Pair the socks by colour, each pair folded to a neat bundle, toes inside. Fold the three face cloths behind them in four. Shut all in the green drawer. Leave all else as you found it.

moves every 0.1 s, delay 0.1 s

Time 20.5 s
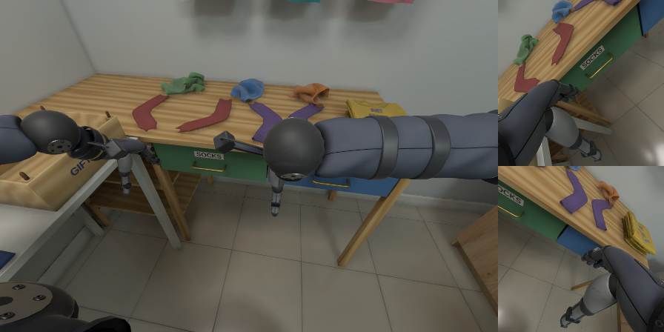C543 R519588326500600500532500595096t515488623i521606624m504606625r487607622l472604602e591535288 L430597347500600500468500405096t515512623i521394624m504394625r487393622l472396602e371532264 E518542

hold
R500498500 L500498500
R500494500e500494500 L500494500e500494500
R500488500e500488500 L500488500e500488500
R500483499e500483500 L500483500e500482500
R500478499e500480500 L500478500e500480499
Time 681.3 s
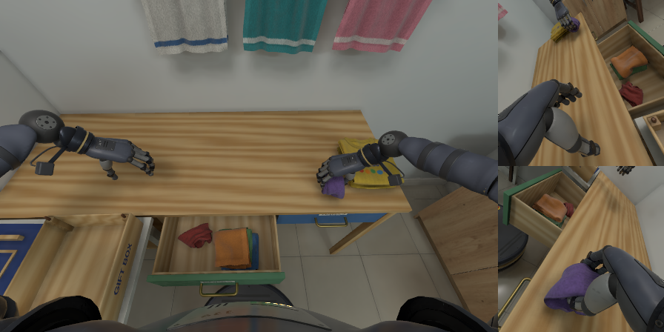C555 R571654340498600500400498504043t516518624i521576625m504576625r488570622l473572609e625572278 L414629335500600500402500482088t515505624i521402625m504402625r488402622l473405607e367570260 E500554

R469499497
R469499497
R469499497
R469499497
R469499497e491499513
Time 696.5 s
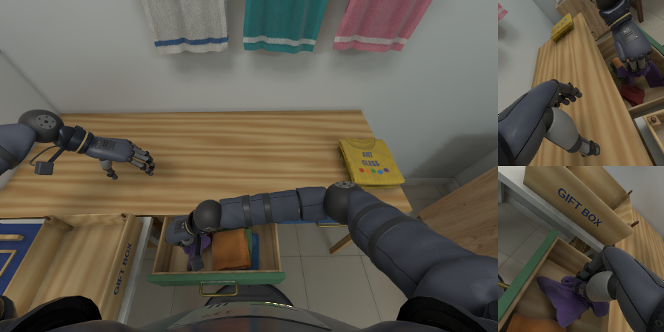C555 R452663294501600500400501503000t514539625i520552626m503551626r488547621l472549609e555604300 L414629335500600500402500482088t515505624i521402625m504402625r488402622l473405607e367569260 E500554

R501477503
R501476504
R501476503
R501477503499500501500
R501477504
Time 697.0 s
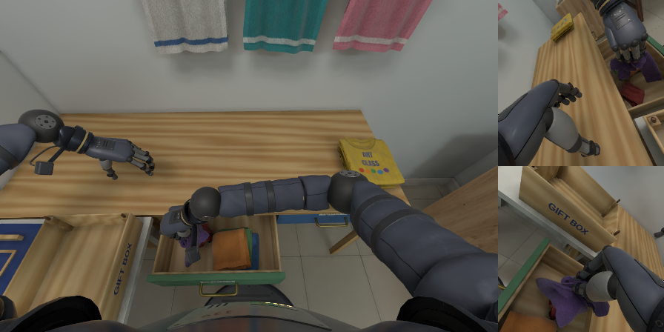C555 R452651296501600500400501503000t514539625i520552626m503551626r488547621l472549609e556599304 L414629335500600500402500482088t515505624i521402625m504402625r488402622l473405607e367569260 E500554

R501477504
R501476504
R501477503
R501479503
R501481502
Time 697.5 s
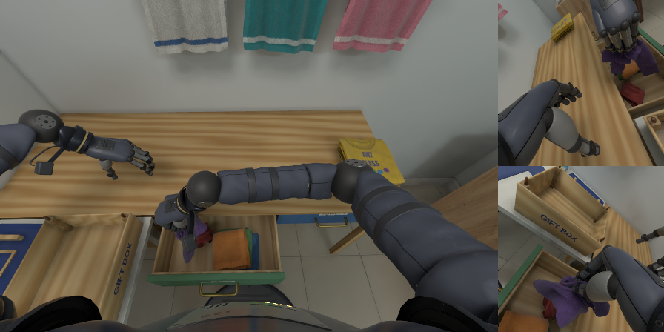C555 R453639298500600499400500503000t514539625i520552626m503551626r488547621l472549609e556594307 L414629335500600500402500482088t515505624i521402625m504402625r488402622l473405607e367569260 E500554

R501485503
R501489502
hold
R500498500
hold
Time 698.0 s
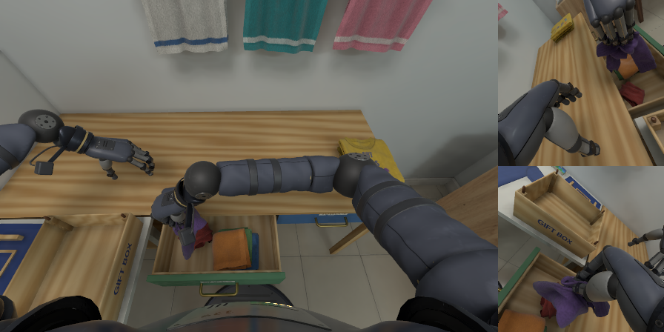C555 R453634299500600499400500503000t514539625i520552626m503551626r488547621l472549609e556592308 L414629335500600500402500482088t515505624i521402625m504402625r488402622l473405607e367569260 E500554

hold
hold
hold
R500500500501500501500
hold
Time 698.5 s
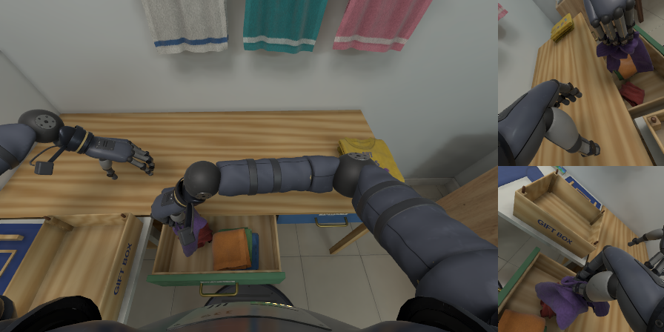C555 R453634299500600500400500503000t514539625i520552626m503551626r488547621l472549609e556592308 L414629335500600500402500482088t515505624i521402625m504402625r488402622l473405607e367569260 E500554

R500500500500500500500
hold
R500500500
hold
hold
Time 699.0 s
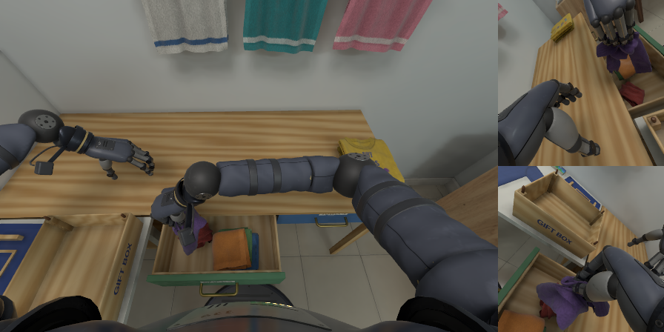C555 R453634299500600500400500503000t514539625i520552626m503551626r488547621l472549609e556592308 L414629335500600500402500482088t515505624i521402625m504402625r488402622l473405607e367569260 E500554

hold
hold
hold
hold
R499494502500500501500e501495503 L496499500t500495500i500505500m500505500r500503500l500505502
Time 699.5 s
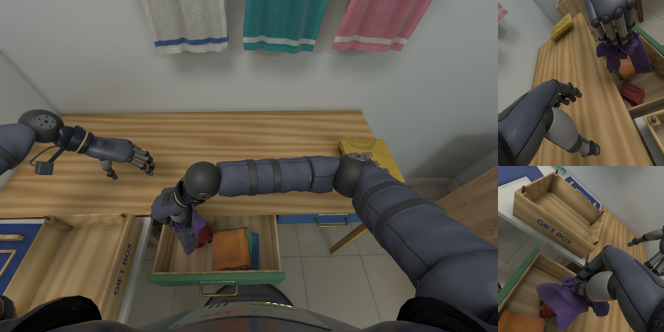C555 R453634299500600500400500503000t514539625i520552626m503551626r488547621l472549609e556592308 L414629335500600500402500482088t515505624i521402625m504402625r488402622l473405607e367569260 E500554

R497488505500500503500e501492504 L492498500500501500500t500487500i500513500m500512500r500511500l500513502
R495482508500500504500 L488497500500502500500t500487500i500513500m500512500r500511500l500513502
R494479509500500504500 L485497500500502500500t500488500i500512500m500512500r500511500l500511500
R494477510501500505500 L483496500500502500500t500488500i500512500m500512500r500511500l500504500
R493477510501500505500 L483496500500502500500t500498500i500502500m500501500r500508500l500499500
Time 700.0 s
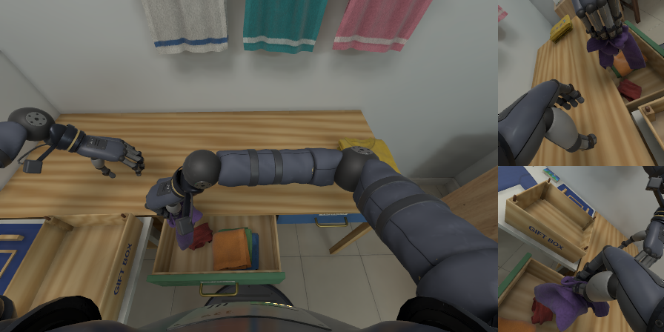C555 R450625303493600500400493503000t514539625i520552626m503551626r488547621l472549609e557588310 L407628335500600500401500485053t515487624i521420625m504419625r488417622l473421609e367568259 E500554

R493478512500500505500 L483497501500502500500t500489499i500506500m500502500r500507500l500501500
R492480515500500505500 L483497501500503500500t500497500m500505500r500505500l500503500
R491484518500500505500 L484496500500503500500t500497500i500504500m500505500l500503500
R490488521500500505500 L484496500500502500500m500501500
R490492522500500505500 L483497500500502500500t500490498i500506499m500501499
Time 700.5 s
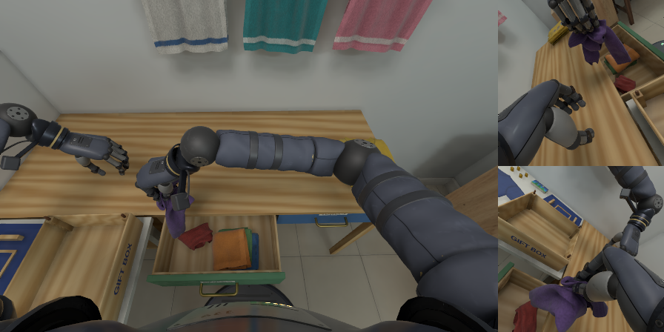C555 R445616312484599501401484503000t514539625i520552626m503551626r488547621l472549609e555585312 L398626336500600500401500489042t515482624i521425625m504424625r488425622l473423609e367567259 E500554

R490496523501500505500 L483497501500502500500t500499500i500501500m500502500
R490499524501500505500 L483496501500502500500t500495500i500502500
R490501525500500505500 L483496500500502501500t500504501i500497500
R490500525500500505500 L484496500500502501500i500498500
R490500524500500504500 L484497501500502500500
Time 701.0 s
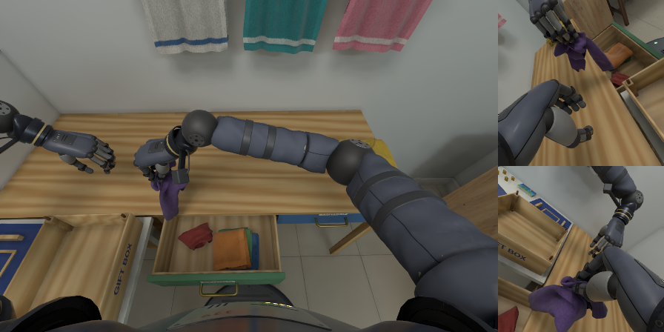C555 R439614325475597501403475503000t514539625i520552626m503551626r488547621l472549609e552585312 L389624336500600500400500493038t515479624i521427625m504426625r488425622l473423609e367567260 E500554

R491501523500500504500e492494502 L483497502500502500500t500502500
R491501524500500505500e493489504 L483497502499502500500
R490501525501500505500e492488504 L483496502500502500500
R490501524501501504500e489490503 L484497502500502500500
R491501524500501504500e488492502 L484497502
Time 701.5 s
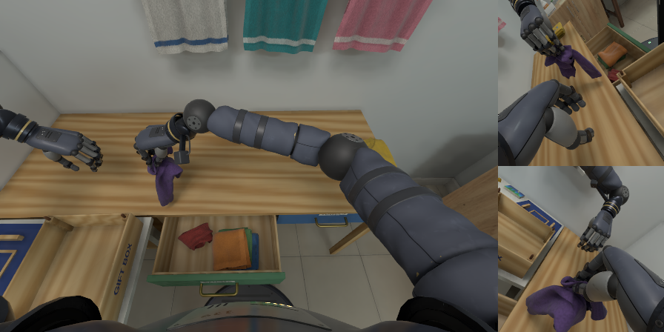C555 R434615338468595501405468503000t514539625i520552626m503551626r488547621l472549609e547581313 L380622337501600500400501496040t515481624i521426625m504426625r488425622l473423609e368568263 E500554

R490502524500500504500e485493500 L483497503500501501500
R490505525501500504500e483496498 L483497504500502501500
R491508522501500504500e481499497 L484497504
R493513516e484501496 L485498504
R495516511e487501496 L487497503500501500500
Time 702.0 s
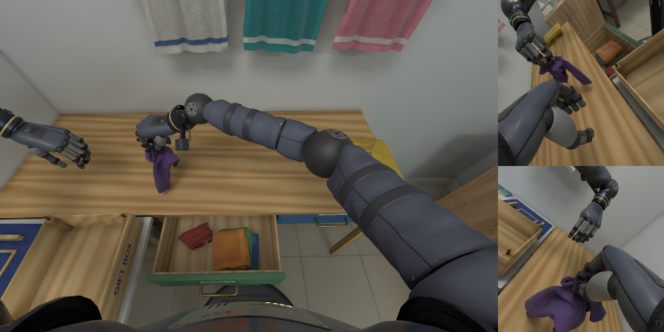C555 R429619349463593501407462502000t514539625i520552626m503551626r488547621l472549609e538579312 L371621339500600500400500498040t515481624i521426625m504426625r488425622l473423609e370568269 E500554

R497515506500500501500e490502497 L490498502
R499511504e494501497 L493498501
Re497501499 L497499501
R500502500
hold
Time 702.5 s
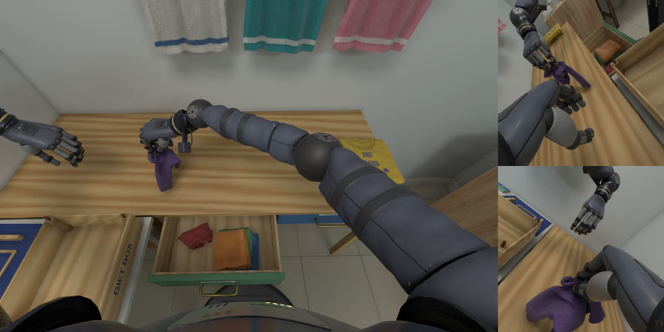C555 R428624351462592501408462502000t514539625i520552626m503551626r488547621l472549609e535580311 L368620340500600500400500499040t515481624i521426625m504426625r488425622l473423609e371568272 E500554

hold
hold
hold
hold
hold
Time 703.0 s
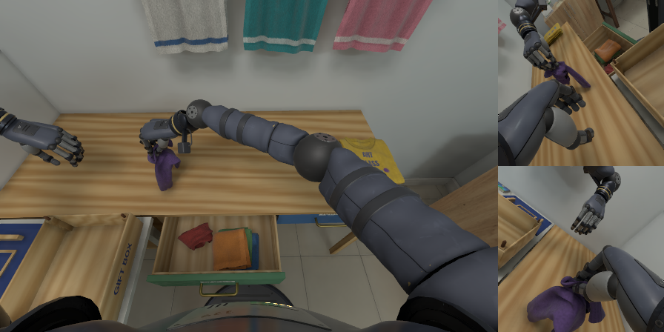C555 R428624351462592501408462502000t514539625i520552626m503551626r488547621l472549609e535580311 L368620340500600500400500499040t515481624i521426625m504426625r488425622l473423609e371568272 E500554

hold
hold
hold
hold
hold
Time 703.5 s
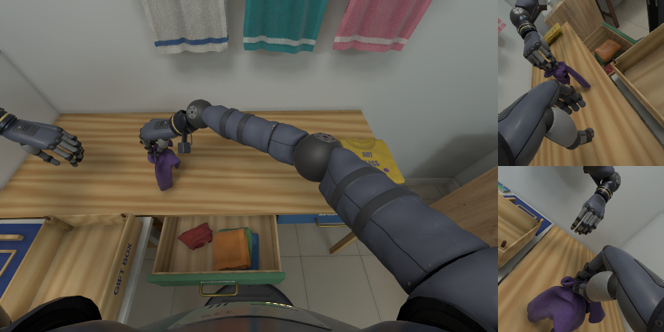C555 R428624351462592501408462502000t514539625i520552626m503551626r488547621l472549609e535580311 L368620340500600500400500499040t515481624i521426625m504426625r488425622l473423609e371568272 E500554

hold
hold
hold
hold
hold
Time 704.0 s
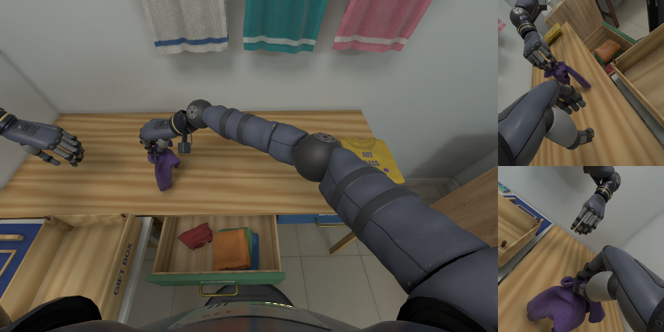C555 R428624351462592501408462502000t514539625i520552626m503551626r488547621l472549609e535580311 L368620340500600500400500499040t515481624i521426625m504426625r488425622l473423609e371568272 E500554

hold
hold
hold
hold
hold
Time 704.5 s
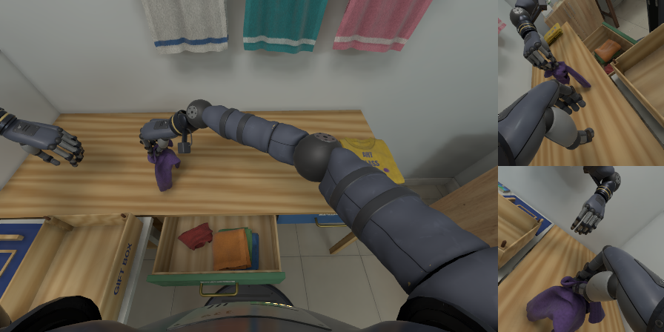C555 R428624351462592501408462502000t514539625i520552626m503551626r488547621l472549609e535580311 L368620340500600500400500499040t515481624i521426625m504426625r488425622l473423609e371568272 E500554

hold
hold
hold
R501499500500502500500
R501498499500505500500
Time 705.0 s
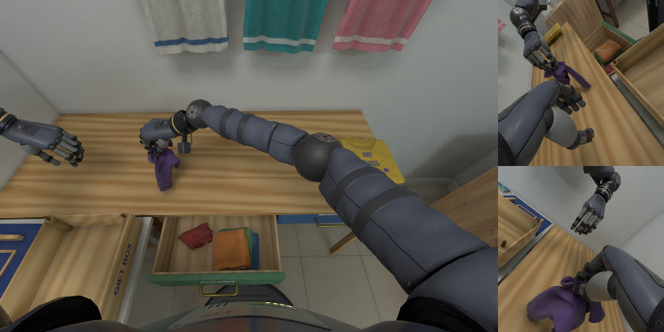C555 R428624351462592502408462503000t514539625i520552626m503551626r488547621l472549609e535579311 L368620340500600500400500499040t515481624i521426625m504426625r488425622l473423609e371568272 E500554

R501497499500507499500
R502496499500508500500t505534484
R502496499500509500500
R502497498500509500500
R501497498500509500500e507487505
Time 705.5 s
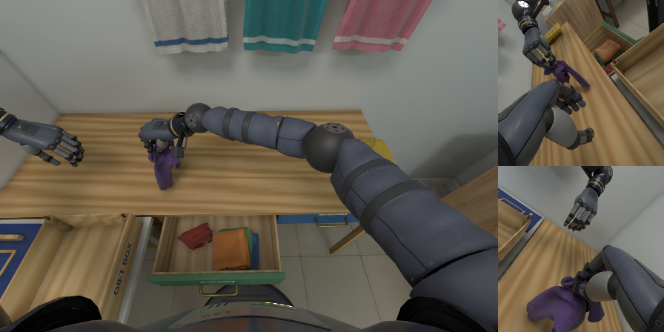C555 R429622351463593507409462517000t514539625i520552626m503551626r488547621l472549609e541574314 L368620340500600500400500499040t515481624i521426625m504426625r488425622l473423609e371568272 E500554

R501497498500509500500
R502497498500509500500e504488504
R502497497500508500500
R502497497499508500500
R501497498499509500500
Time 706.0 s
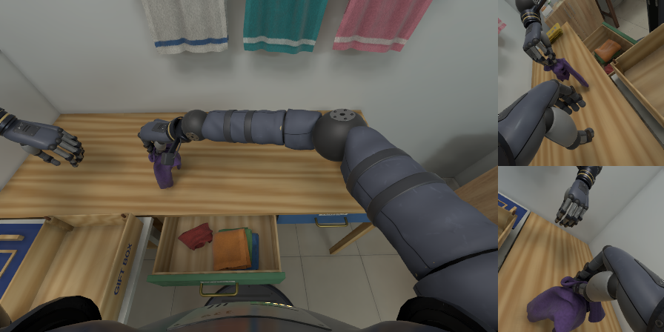C555 R429621350465593513413462531000t514539625i520552626m503551626r488547621l472549609e543569316 L368620340500600500400500499040t515481624i521426625m504426625r488425622l473423609e371568272 E500554

R501497498500509500500
R501497498500509500500
R501497499500509500500
R501497499500509500500
R501498498500509500500e499509497
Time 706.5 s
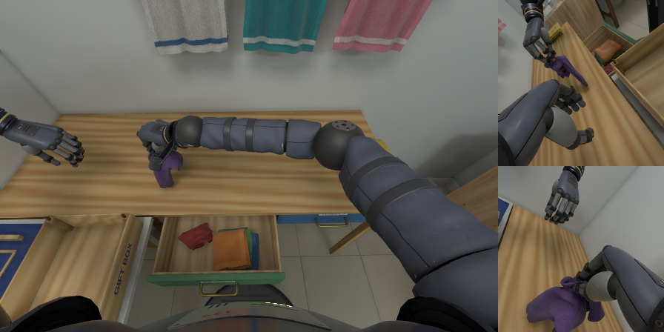C555 R430619349467593518419463545000t514539625i520552626m503551626r488547621l472549609e544576314 L368620340500600500400500499040t515481624i521426625m504426625r488425622l473423609e371568272 E500554

R501499499500509499500
R501500499500509499500
R501500499500509500500
R501501498500509500500
R501500499500509500500e495503498
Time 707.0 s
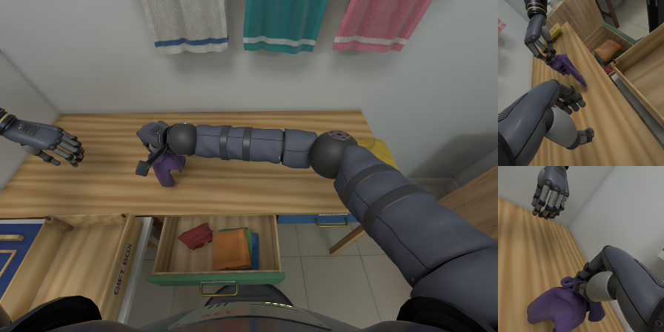C555 R431619349471593523427463558000t513539625i520552626m503551626r488547621l472549609e543581312 L368620340500600500400500499040t515481624i521426625m504426625r488425622l473423609e371568272 E500554

R500501499500509500500
R500500499501509500500
R500501498500509500500
R501500499500509500500
R501500499500508500500
